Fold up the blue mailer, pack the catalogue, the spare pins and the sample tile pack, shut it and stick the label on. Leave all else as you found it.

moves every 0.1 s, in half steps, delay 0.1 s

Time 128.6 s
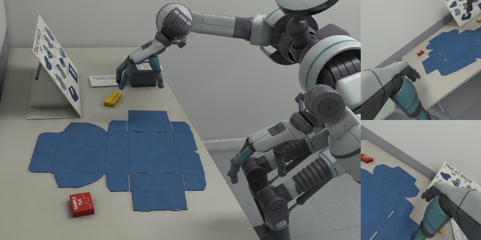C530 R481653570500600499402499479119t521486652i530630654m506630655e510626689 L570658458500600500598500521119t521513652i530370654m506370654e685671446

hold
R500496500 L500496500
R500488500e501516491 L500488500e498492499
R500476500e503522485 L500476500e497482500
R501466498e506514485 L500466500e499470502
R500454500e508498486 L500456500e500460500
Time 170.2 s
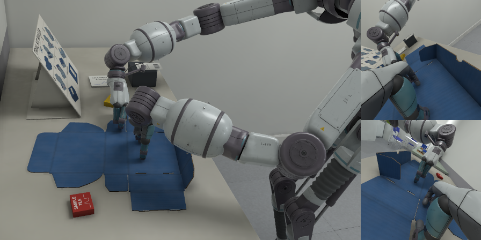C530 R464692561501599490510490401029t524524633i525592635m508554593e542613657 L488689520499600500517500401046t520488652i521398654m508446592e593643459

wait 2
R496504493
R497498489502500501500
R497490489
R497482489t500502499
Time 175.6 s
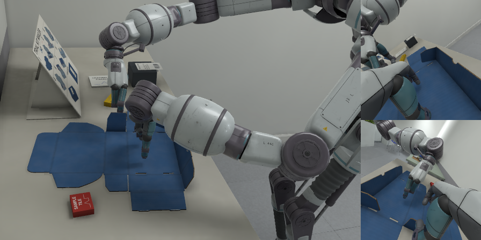C530 R466666546506599491509491401029t524524633i525592635m508554593e536601653 L490682515500600498517498401053t521492653i521393654m508446593e594640455

R506506500 L502508501
R508506502 L502510501
L504508501
R504504501
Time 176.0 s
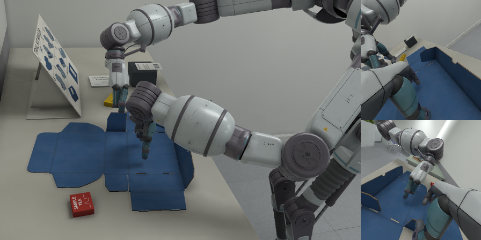C530 R467667546506599491509491401029t524524633i525592635m508554593e536601654 L490683515500600499517498401053t521492653i521393654m508446593e594641455

hold
hold
R514502494499524496500t499497503i499502503 L508502459502500501500t500498500i500502500
R529500488500548492500t497494509i499502507 L519500416504500501500t500496499i500506495
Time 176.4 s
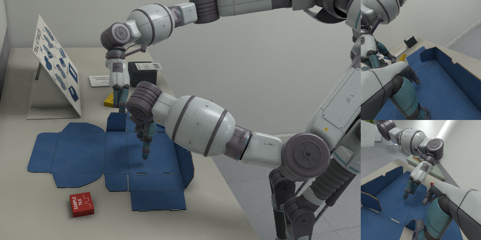C530 R467667546506599491508491401029t524524634i525593635m508554593e536601654 L490683515500600499517499401053t521492653i521393654m508446593e594641455

R540496487499560489500t496492514i497508514e516482570 L527498391506498502500t500493494i501509490
R541492483499560491500t498492515i498510516e512470562 L528500394506500500500t502490486i503510485
R538496484498558493500t502494511e510468551 L525500399506500500500t503489481i502506489
R536496486496556493500t502497505e509480538 L521500404504500499500t502495489i502503492
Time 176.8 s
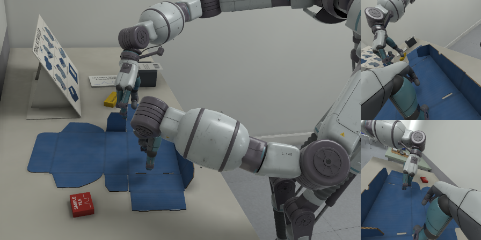C530 R475665542508599488462492408045t521513651i521605653m508554593e539596668 L496682491499600503517503402034t523480641i524406640m508446593e604638444

R535498488497554491500t502498502e518516531 L520502408504498499500t501496494i501503495
R535496488499554491500t500497501e525552520 L520500406504500499500t500498497i501502496
R536496484500556492500t500498500e524558509 L523500403504500499500i500501498
R537494482500560492500t499499500e517546499 L523498398504500501500
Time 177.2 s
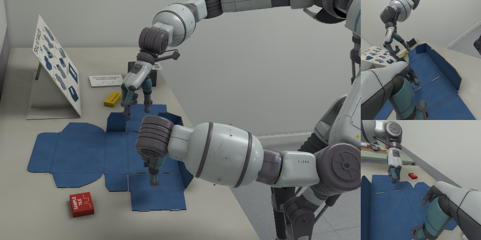C530 R482664539509598483430494429048t523511653i522604654m508554593e543603672 L500682473499600507517507402029t524476634i525408635m508446593e610635437

R537494482499562491500t498501500e511538491 L521508404504498501500
R539496483498562493500 L519526424504500499500
R538508484500560492500t499500500 L512542453502500499500
R536522486500558492500 L503550478
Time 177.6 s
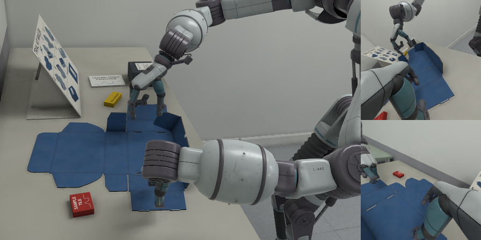C530 R490663536507597477406499465047t521511653i522604654m508554593e545611669 L504686457498599510518510402029t524476633i524408635m508446593e614633433

R528548490502546492500e508548461 L500544494
R517574493503526497500e511544472
R507590498502510499500e516540482 L500506500
R504596499e520540489
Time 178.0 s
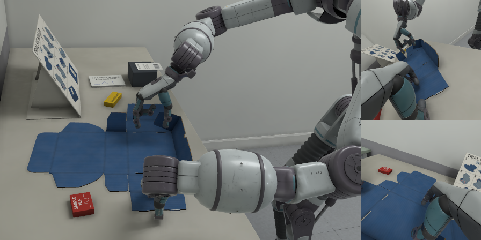C530 R494676534506597476401502486048t521511653i522604654m508554593e548620664 L504691456498600510518510402029t524476633i524408635m508446593e614635434

R502576501
R502540501
R500510500
hold
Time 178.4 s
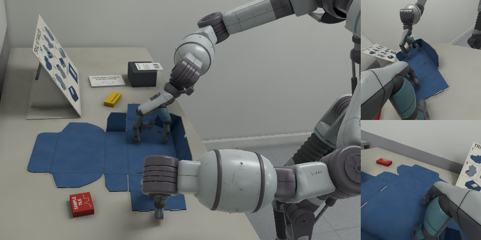C530 R494686534505597476401502486048t521511653i522604654m508554593e550624663 L504691456498600509518510402029t524476633i524408635m508446593e614635435

hold
hold
R500500500 L499500502
R498498499 L498498501
R496496499 L496496499
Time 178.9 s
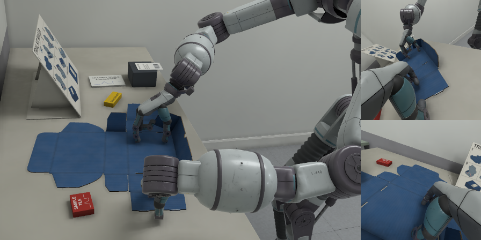C530 R494686534506597476401502486048t521511653i522604654m508554593e550624663 L504691456498600509518510402029t524476633i524408635m508446593e614635435

hold
L500500500
hold
hold
R500502500
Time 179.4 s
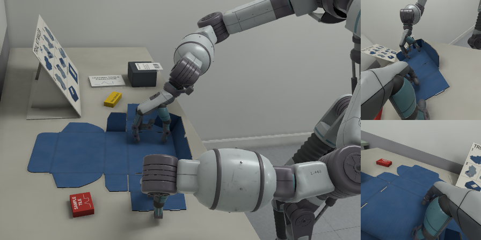C530 R493685534506597476401502486048t521511653i522604654m508554593e550624662 L503691456498600509518509402029t524476633i524408635m508446593e614634435

R500508500
R500512500
R502516501
R502520501
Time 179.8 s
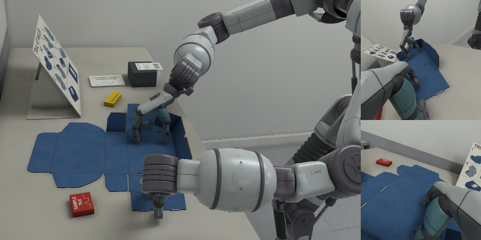C530 R493686534505597476401501486048t521511653i522604654m508554593e550625662 L503691456498600509518509402029t524476633i524408635m508446593e614634435

R502524501
R502530501i499501501
R502536501
R502538501t500501500
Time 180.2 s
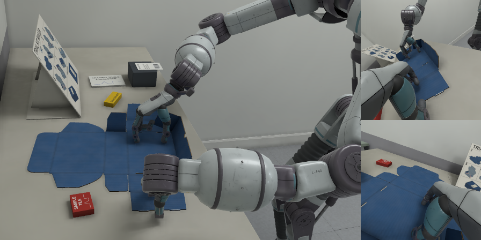C530 R493686534503597476401500486048t521510653i521604655m508554593e551625662 L504691456498600509518509402029t524476633i524408635m508446593e614634435

Ri500502500
hold
Ri500502500
hold
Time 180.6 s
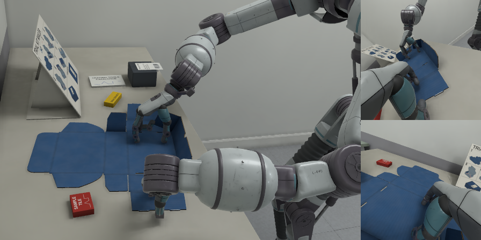C530 R493686534503597476401500486048t521511653i521604654m508554593e551625662 L504691456498600509518509402029t524476633i524408635m508446593e614635435

R499540502 L494502498
R499544502t500501501 L494506498
Ri500503501 L495512496
R502546501t500502501 L495514496
L495514496
R502546501 L492512498
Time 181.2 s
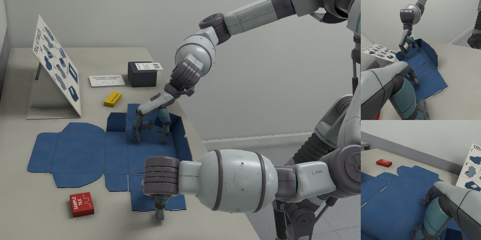C530 R493686534503597476401500486048t521511653i521603655m508554593e551626662 L504693456498600509518510402029t524476633i524408635m508446593e614635435

Rt500502500i500504500 L492514498
L492512498
L494506498
Ri500504500
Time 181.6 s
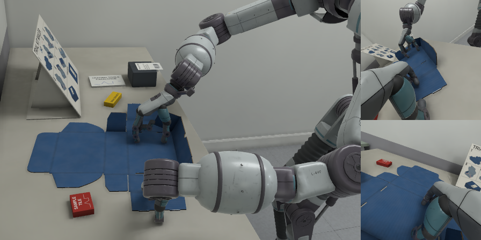C530 R493686534504597476401500486048t522511653i522604655m508554593e551626662 L504694456498600509518509402028t524475633i524408635m508446593e613635436

Ri499504500 Lt500501501
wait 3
Lt499501501
L493506502
Ri500505500 L492506506t499502501
Ri500505501 L493506508
L493506508t500501501
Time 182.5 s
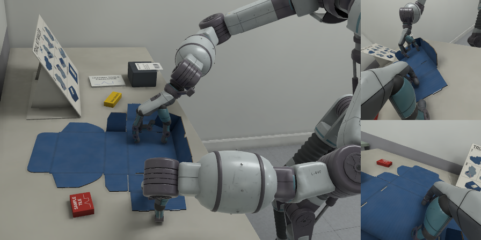C530 R493686534504597476401500486048t521511653i521604654m508554593e551626662 L504694456498600509518509402030t524477633i524408635m508446593e613636436

R499548502 L493506508
L493508508
L493508508t500499500
L491508508
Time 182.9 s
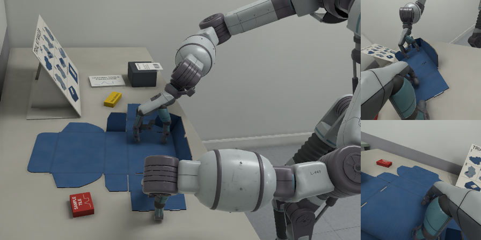C530 R493686534503597476401500486047t522511653i521604655m508554593e551626662 L504693458498600509518509402030t524477634i524408635m508446593e613636436

Ri500506500 L494506498
Ri500506499 L494508498t501498499
hold
R500548500i499507499
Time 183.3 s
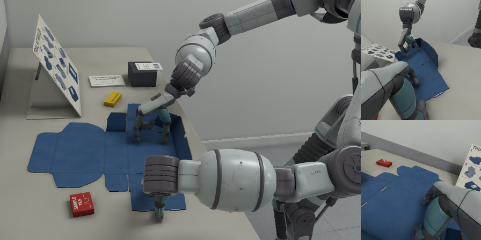C530 R493686534503597476401500486048t522511653i522604655m508554593e551626662 L504693458498600509518509402030t524477634i524408635m508446593e613636436

Rt499502500
L494506500t501498499
hold
L493506504
Ri500506501 L489504509
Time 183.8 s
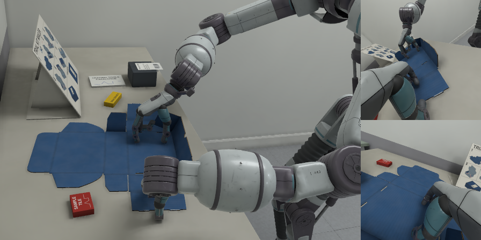C530 R493686534504597476401500486048t521511653i521605654m508554593e551626662 L504693458498600509518509402029t525476634i524408635m508446593e613636436

L488494513t500499499
L490478514
L490464520t499497498
Rt501502500 L490456526
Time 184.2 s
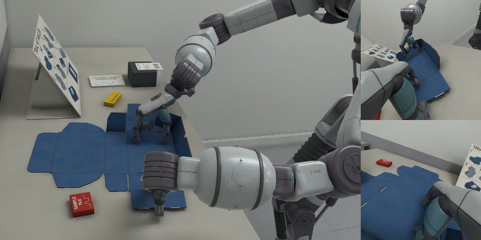C530 R493686534503597476401500486048t521511653i521604655m508554593e551626662 L503689459498600509518509402032t526478635i524408635m508446593e613635435

L489458536t498495497
L488462546t498494496
R499550502i501507500 L487474550
L485488548t498495497
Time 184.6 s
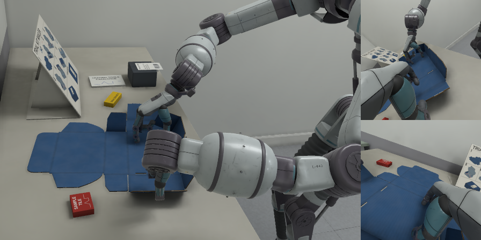C530 R494686534503597476401500486047t521512653i521605655m508554593e551626662 L503679464498600508518508402029t525476632i524408635m508446593e613634434

Rt501501501 L487496529
L489498507
L468498495t499500501
Ri499506500 L432496496t500502503
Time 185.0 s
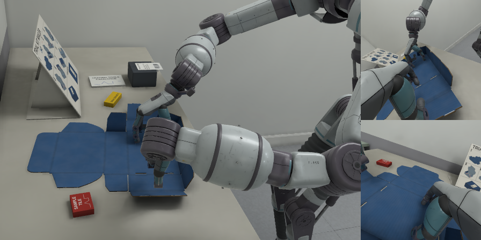C530 R493686534503597476401500486047t522512653i522605655m508554593e551626663 L500677469498600509518509402026t523473630i524408635m508446593e610634436

L402502508t501503503
Rt499501501 L388514516
L405534517
Rt499501500 L436554512
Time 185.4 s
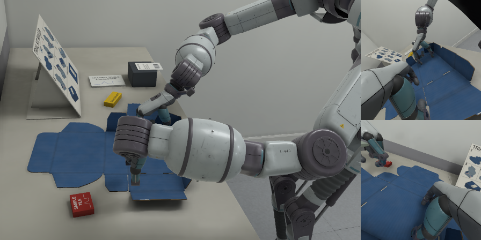C530 R493686534504597476401500486047t522511654i522604655m508554593e551626662 L482678472499599510518510402028t524475633i524408635m508446593e591630447

L468574503
Rt499500500i499503500 L484578499
Rt500504500i500497500m500500498 L492562498
Rt500505500i500494500m500499496 L494534498
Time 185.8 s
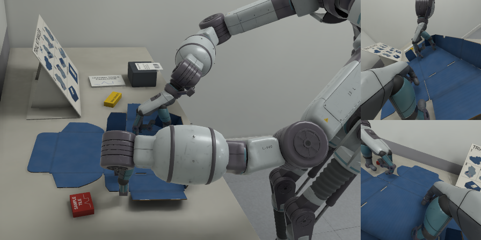C530 R493686534503597476401500486048t521511653i521604655m508554593e551626662 L478691472499600510518510402029t524475633i524408635m508446593e587631453

Rt500505500i500496500
Rt500504500i500498500m500500496 L496506499
Rt500504500i500499500
Rt500503500
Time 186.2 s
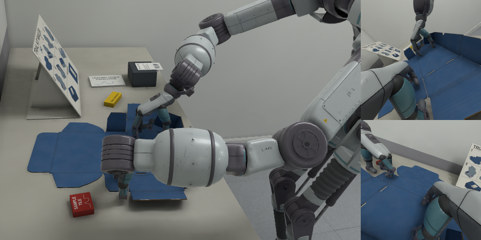C530 R493687534504597476401500486048t522510653i522603654m508554587e551626662 L478692472498600509518509402029t524475633i524408635m508446593e587632453

Ri500500501
Rt500502500m500500501 L492510498
Rm500500502 L490512497
Rm500500503
Ri500501500
Rm500500502
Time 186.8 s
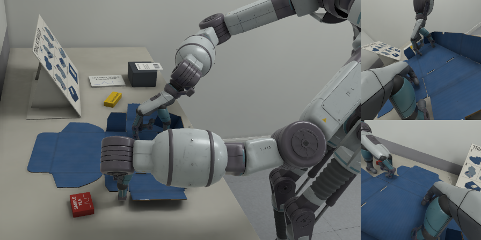C530 R493687534503597476401500486048t522510653i522603654m508554590e551626662 L477692472498600509518510402029t524475633i524408635m508446593e587631453

hold
L497508497
L497512497
L494516498
Rm500500501 L494518498
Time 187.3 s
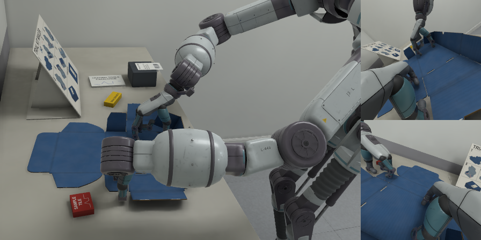C530 R493687534503597476401500486048t522510653i522603654m508554591e551626662 L478693472498600509518509402029t524475633i524408635m508446593e587632453

L494518498
L497520497501500498500
L496506499
Lt500501501
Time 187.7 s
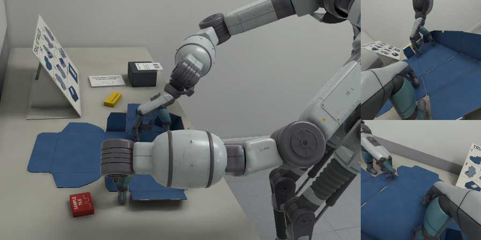C530 R493687534504597476401500486048t522510653i522604654m508554592e551626662 L478694472498600509518509402028t524475632i524408635m508446593e586632454

hold
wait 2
L494506498
hold
L495506503
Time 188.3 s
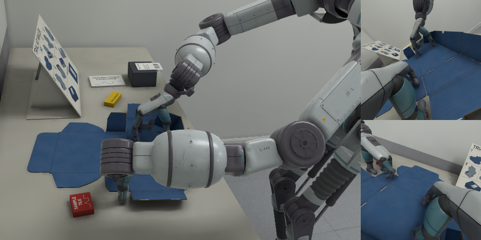C530 R493687534504597476401500486048t522510653i522604654m508554592e551626662 L478694472499600509518510402029t524476633i524408635m508446593e586632454

L494506505
L494506506
L493506508
L493508508
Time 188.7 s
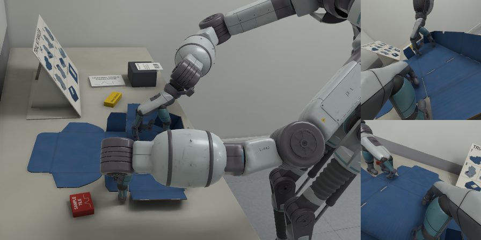C530 R493687534503597476401500486048t522510653i522604654m508554592e551626662 L477694473499600510518510402029t524476633i524408635m508446593e586632454

L493508508
L494506506
L494506506
L493508508
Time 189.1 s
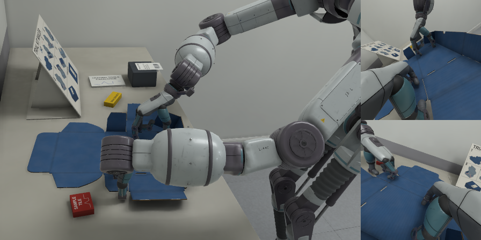C530 R493687534503597476401500486048t522510653i522604654m508554592e551626662 L477694475499600509518509402030t524477634i524408635m508446593e586632455

L493508510
L495508496
L495508496t501498499
Lt501498499
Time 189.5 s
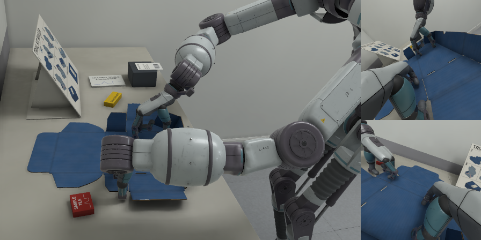C530 R493687534503597476401500486048t522510653i522604654m508554592e551626662 L477694475499600509518510402029t524476634i524408635m508446593e586632455

Lt500499499
hold
L496506501
L495504503
L496502505500502500500
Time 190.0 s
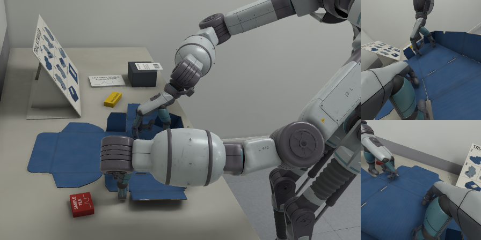C530 R493687534503597476401500486048t522510653i522603654m508554592e551626662 L477693475499600510518510402029t524476633i524408635m508446593e586632455

L495494509t500498499
L495486509
L495478511t501497499
L494474513
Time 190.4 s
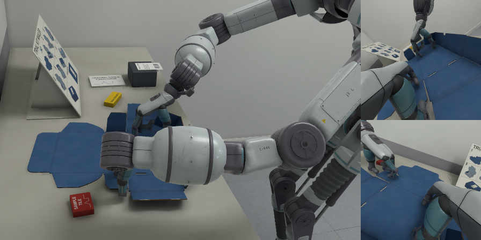C530 R493687534503597476401500486048t522510653i522603654m508554592e551626662 L477690475498600509517509402030t523477634i524408635m508446593e587632454

L494470519
L492468527
L492470533t502497498
L490474539t502497498
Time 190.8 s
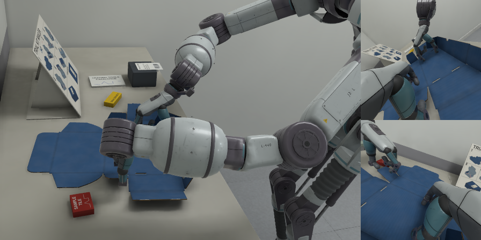C530 R493687534503597476401500486048t522510653i522604654m508554592e551626662 L477682479498600509517509402029t523476633i524408635m508446593e587631453

L494488519t502497498
L500508481502500499500
L503530449t502499500
L501542442t500501501
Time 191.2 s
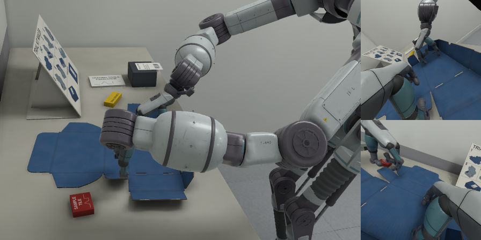C530 R493687534503597476401500486048t522510653i522604654m508554592e551626662 L477681477498600509517509402026t525473631i524408635m508446593e587631452

L498556460t499502502
L495570482
L494562506t499502501
L492534527
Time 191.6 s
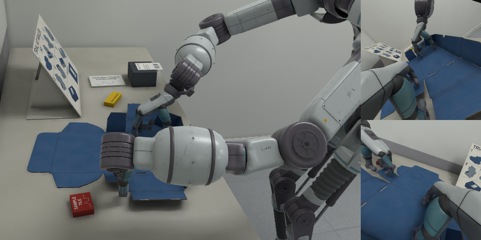C530 R493687534504597476401500486048t522510653i522604654m508554592e551626662 L478692473498599510517511402028t525475633i524408635m508446593e586632454

L489500536499500498500
L487476544500500492500
L486464546502500486500
L487458550504500480500
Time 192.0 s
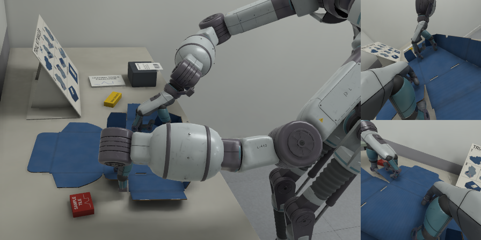C530 R493687534503597476401500486048t522510653i522603654m508554592e551626662 L477689480501599510517510402029t524476633i524408635m508446593e585633456

R502550501 L488464553504500478500
L484472560504500478500t500499500e460476530
L485490564502500480500
R504552501 L482504566502500480500
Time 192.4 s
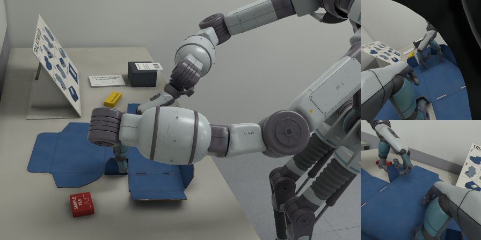C530 R493687534503597476401500486049t522509653i522603654m508554592e551626662 L475681493517598513519510402029t524476634i524408635m508446593e576628463

L484522566503500484500t500499499
L484532560
L488540547
L490540533
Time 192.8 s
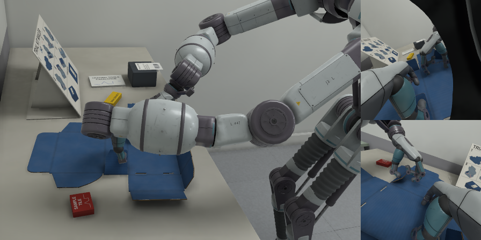C530 R493687534503597476401500486049t522510653i522603654m508554592e551626662 L474685506523596514520509402028t524475633i524408635m508446593e571628472

L492538520
L492536514
L494528506t500501500
hold
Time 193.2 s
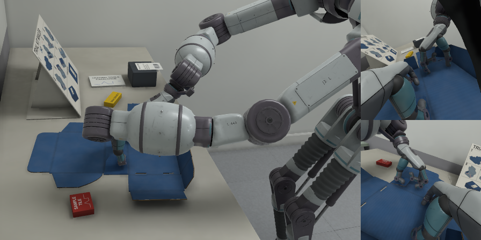C530 R493687534503597476401500486049t522510653i522603654m508554592e551626662 L473690509523596514520509402028t524475633i524408635m508446593e570629474

L496496493
L496474478
L501458456500500506500t500500501
L505458437498500514500
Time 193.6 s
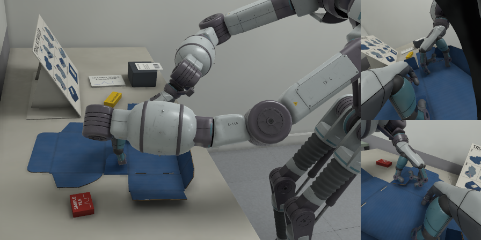C530 R493687534503597476401500486049t522509653i522603654m508554592e551626662 L474685506521597514520509402029t524476633i524408635m508446593e572629471

L509472423497500522500
L507488414496500526500
L507502429497500522500e550510444
L501506463498500512500
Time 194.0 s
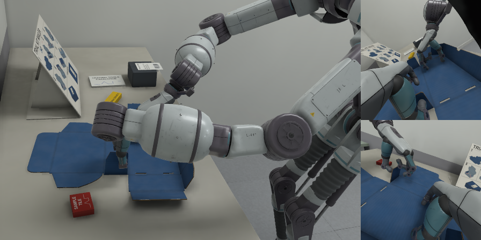C530 R493687534503597476401500486048t522510653i522603654m508554592e551626662 L476681490505599511518510402029t524476634i524408635m508446593e582631458

hold
L492508500
hold
hold
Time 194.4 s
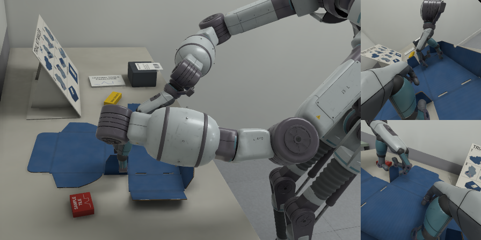C530 R493687534503597476401500486049t522510653i522603654m508554592e551626662 L476681489503599510518510402029t524476634i524408635m508446593e583631457

hold
Lt499483500i504505503m500502503
Lm499498507
Lt499486500i503505503m499498507
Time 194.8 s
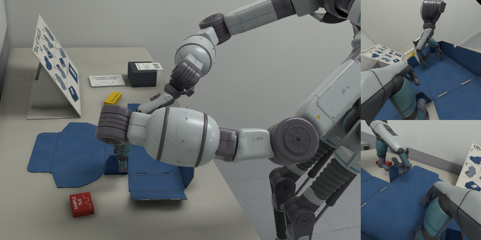C530 R493687534503597476401500486049t522510653i522603654m508554592e551626662 L476681489503599510518510402016t523465634i528411637m508447596e583631457

Lt499495501i503505502m499497507
Li502505502m500497507
Lt499500502i502506502m500496507
Lt498501504i500506502m500496507
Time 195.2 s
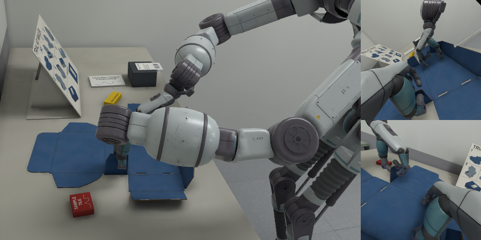C530 R493687534503597476401500486049t522510653i522603654m508554592e551626662 L476681489503599510518510402010t522460635i530417640m508442605e583631457

Lt498502505i500506502m500496507
Lt499502505i500506501m500495507
Lt499502504i500505501m500495507
Lt499502504i500503502m499494507
